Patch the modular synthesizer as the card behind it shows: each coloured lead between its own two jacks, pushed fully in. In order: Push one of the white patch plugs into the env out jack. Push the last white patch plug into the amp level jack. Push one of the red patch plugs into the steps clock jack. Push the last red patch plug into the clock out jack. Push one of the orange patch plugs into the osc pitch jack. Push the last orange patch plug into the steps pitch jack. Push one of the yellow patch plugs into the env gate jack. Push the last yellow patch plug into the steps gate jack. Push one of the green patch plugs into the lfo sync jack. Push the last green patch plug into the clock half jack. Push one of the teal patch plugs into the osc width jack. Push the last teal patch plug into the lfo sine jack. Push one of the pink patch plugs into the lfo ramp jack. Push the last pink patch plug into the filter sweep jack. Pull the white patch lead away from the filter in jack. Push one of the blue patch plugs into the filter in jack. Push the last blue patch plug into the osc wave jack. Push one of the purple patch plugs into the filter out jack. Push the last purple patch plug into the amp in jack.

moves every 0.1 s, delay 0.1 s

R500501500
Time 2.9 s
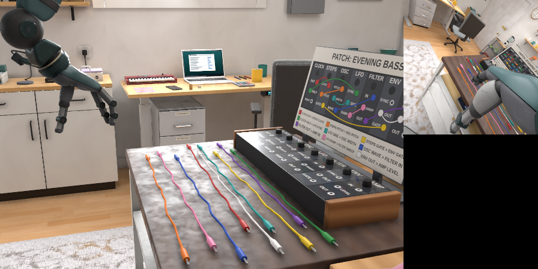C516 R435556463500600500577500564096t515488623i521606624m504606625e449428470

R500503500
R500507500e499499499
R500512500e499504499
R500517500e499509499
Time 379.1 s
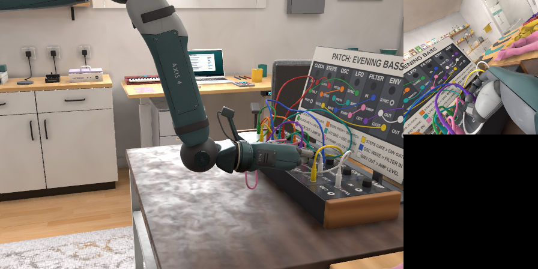C516 R555570454567517572573500432000t518536606i519556607m506545563e468483430

Rt501508496i502491495
Rt501508497
hold
hold
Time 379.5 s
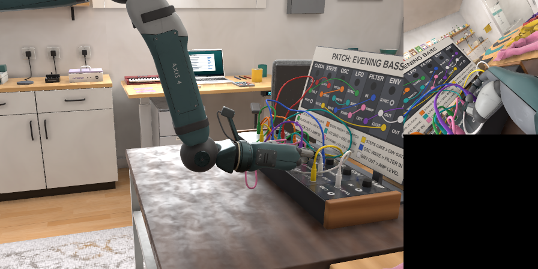C516 R555570454567517572573500432000t518537605i520556607m506545563e468483430

hold
R501501500
R502504501
R503507501
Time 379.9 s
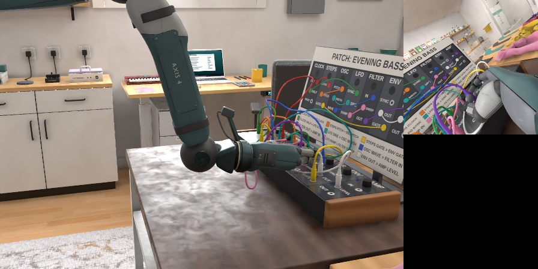C516 R555570454567517572573500432000t518537606i520556608m506545563e468483430

R502508501
R501507500
R500506500
R500505500
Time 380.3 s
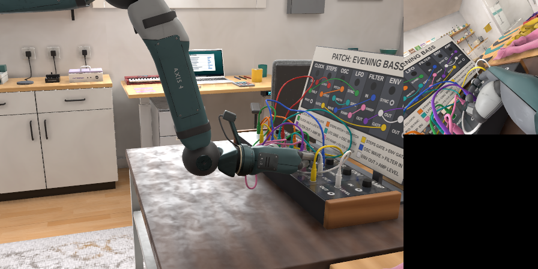C516 R556572454567517572573500432000t518537606i520556608m506545563e468486430

R499504500
R498503499
R497503499t501510495i501489494
R497504499499500501500t501512493i501487492
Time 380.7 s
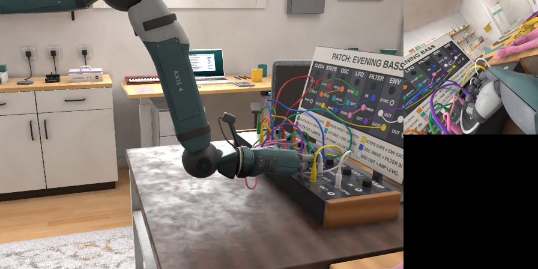C516 R556573454567517572573500432000t518537606i520556608m506545563e468486430

R498504498496500504500t502514492i502486491
R498504498492499508500t502516490i502484489
R498504497490499510500t502518489i503482487
R497504497490499510500
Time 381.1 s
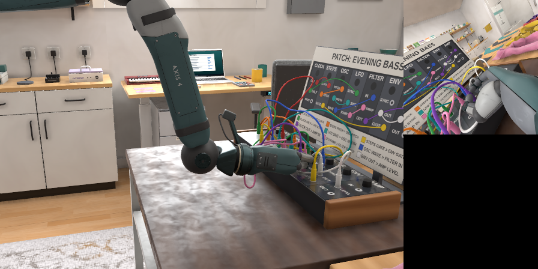C516 R555573454566524571574500432000t518537606i519556608m506545563e468483430

R497504498493499507500
hold
hold
R500503500
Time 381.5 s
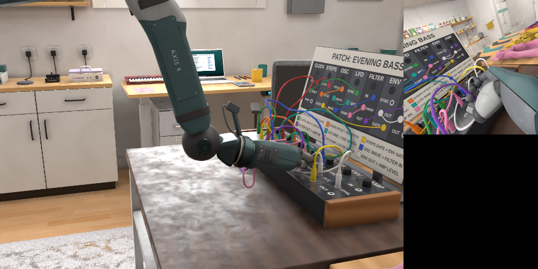C516 R554574453562537569575500433000t518537606i519555608m506545563e466478429

hold
hold
hold
hold
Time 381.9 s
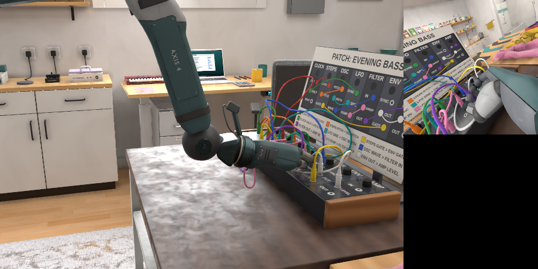C516 R554574453562537569575500433000t519537606i519555608m506545563e466478429

R500502500
R501500501
R501498502
R502496503500499500500t502517490i504483489
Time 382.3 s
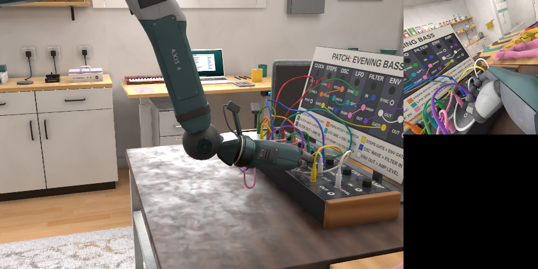C516 R555574453562537569575500433000t518537606i519556608m506545563e466478429

R502496503t501513493i503487492m500501499
R501497502t501509495i502490494
R501498501t501508496i502491495
R501499501
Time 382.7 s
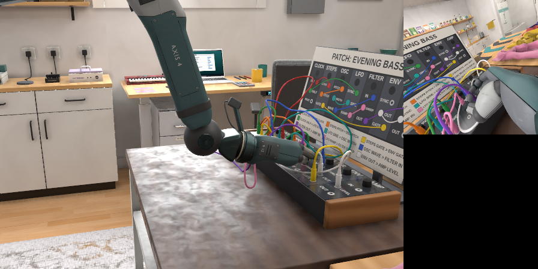C516 R555572454561537570575500434000t518537606i519556608m506546562e466476430

Rm500500501
hold
hold
hold
hold
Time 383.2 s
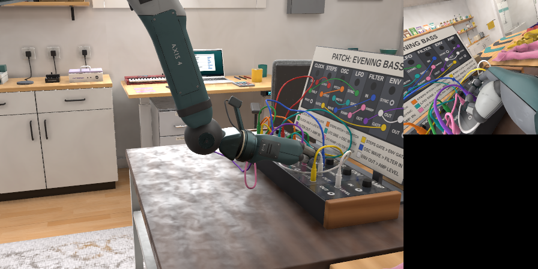C516 R555571454561537570575500434000t518537606i519556608m506546563e466476430

R500502500504501499500
R501503501509502497500
R501503501511503496500
R501504501511502496500
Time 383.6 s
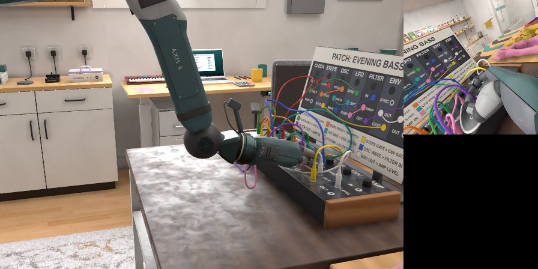C516 R556572455563530571574504433000t518537606i519556608m506546563e466478430

R501505501
R501505500
R500505500
R499505499500500500500
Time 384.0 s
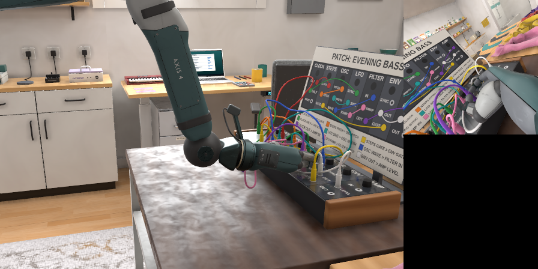C516 R556573455565523572573507432000t518537606i519556608m506546563e467482431

R499504499
R498503498t501510495i502489494m500499500
R497503498t501512494i502488492
R497503498t501514492i500486491
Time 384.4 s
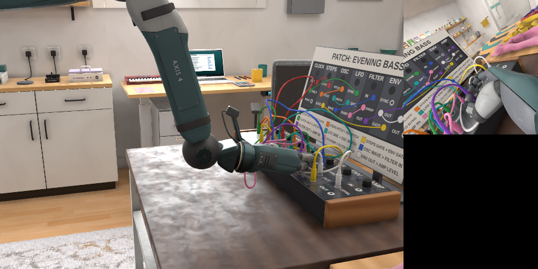C516 R555573454565523572573507432000t518537606i524555608m506545563e467482430

R498502498496500501500t502515491
R497503497492499503500t504517490i502483487
R497504497490498505500t504518489i503481485
R497504497490498505500t505519488i504480484
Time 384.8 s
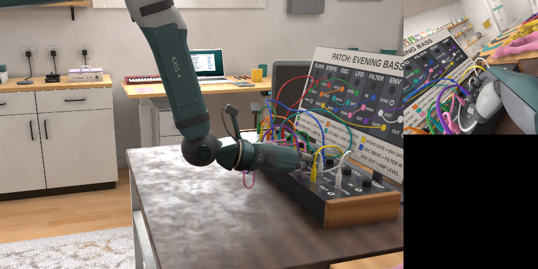C516 R555573454564529571573503432000t516538605i519556610m506545563e467481430

R498505497493499503500
R498505497496499502500
hold
hold
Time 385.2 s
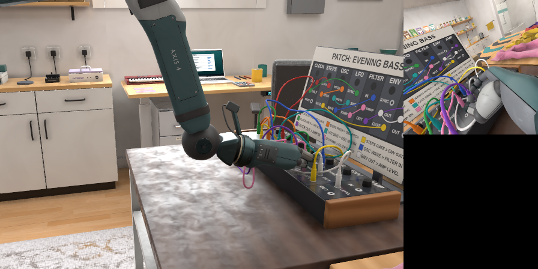C516 R554573453562537569575499434000t516538605i519556609m506545563e466478430

hold
hold
hold
hold
R498504499
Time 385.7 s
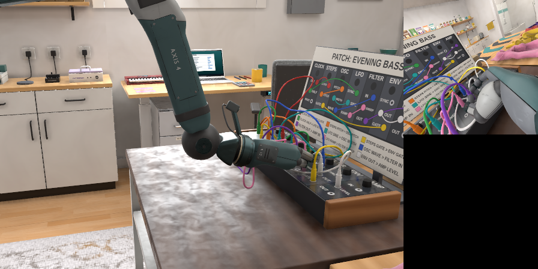C516 R554573453562537569575499434000t516538605i519556609m506545563e466477429

R498502499
R497500499
R497498499
R498497500t504517490i504482487
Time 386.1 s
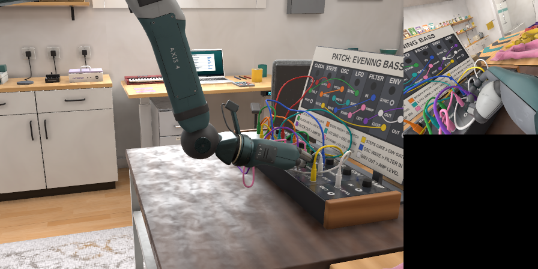C516 R553573453562537569575500434000t516538605i519555609m506545563e466477429

R499497501t503514493i503486490m500501499
R499498501t503509496i502489494
Ri502490494
R500500500
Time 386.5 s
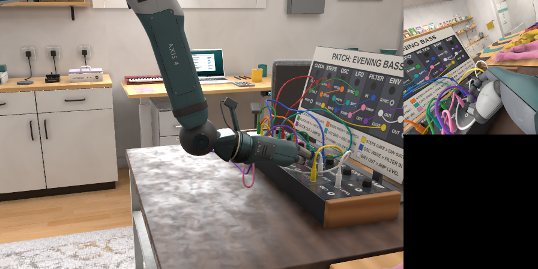C516 R553572453562538569575500434000t516537606i518556609m506546562e466475429

R500500500m500499501
hold
hold
hold
R502502501504501501500
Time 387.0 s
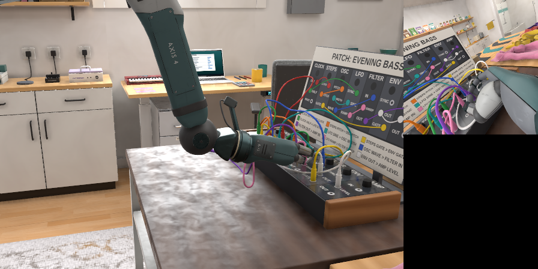C516 R553571453562538569575500434000t517537606i521556609m506545563e465475429

R504502502509502501500
R505502503511503502500
R504502502510503502500
R503502501507502501500
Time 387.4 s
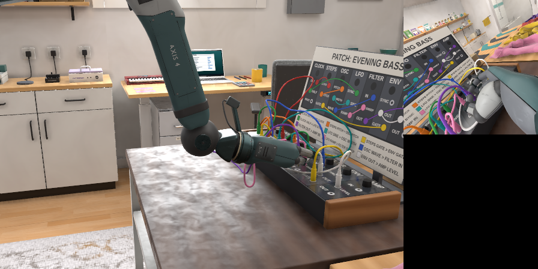C516 R554571454563532571573508432000t517537606i521556609m506545563e466476430

R502502500504501500500
R501501500
hold
hold
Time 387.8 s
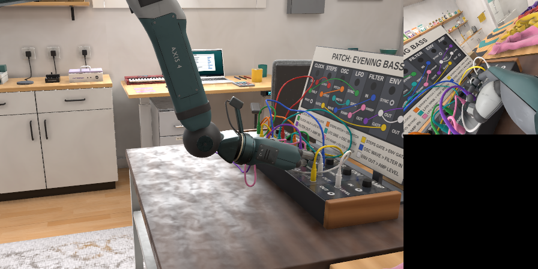C516 R555571454564527572571514431000t517537606i521556609m506545563e466477430

hold
R499502499
R498504499
R499505499
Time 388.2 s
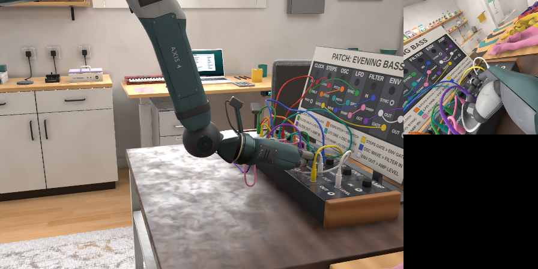C516 R555572454564527572571513431000t517537606i521556609m506545563e466477430

R500505500
R500505500
R500505500
R499504500
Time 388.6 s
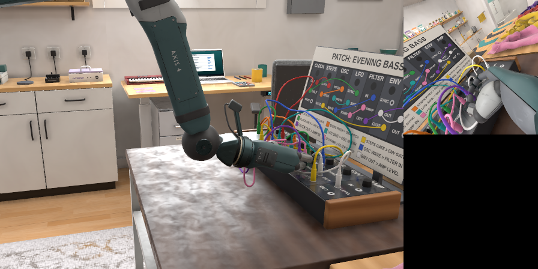C516 R555573454564527572572513431000t517537606i521556609m506545563e466478430

R498504500500500501500t502512494i501488492
R497504500t502513493i501486491
R497505499t503515492i503484489
R499503499496499499500t503517490i504482487
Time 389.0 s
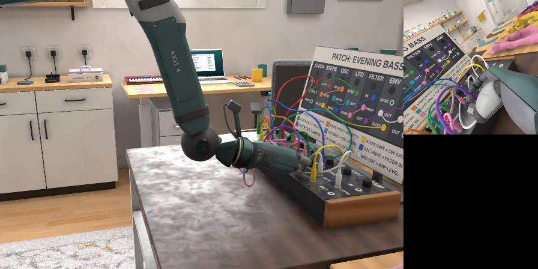C516 R554574454564527572571514431000t516537606i518556609m506545563e466478430

R499503498491498499500t504519489i505480485
R500503497489497499500t504519488i505480484
R501503497489497498500
R501503497493498499500
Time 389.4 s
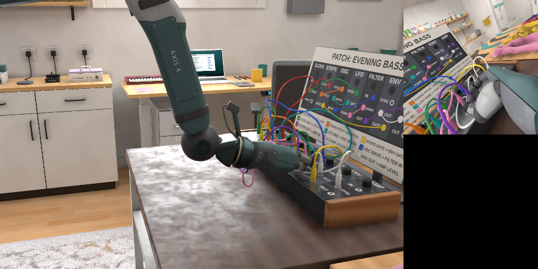C516 R554574453562535570574504433000t517537606i519556609m506545563e466478430

R500502498496499500500
hold
hold
R499504499t502521486i505480484
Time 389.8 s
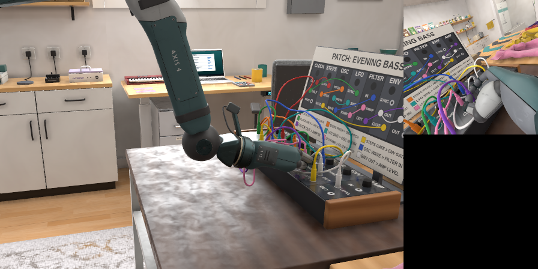C516 R554575453562538569575500434000t518537606i519555609m506545563e466478430

R499507499i505479484
R498508499500500500500
R498509499
R498511499
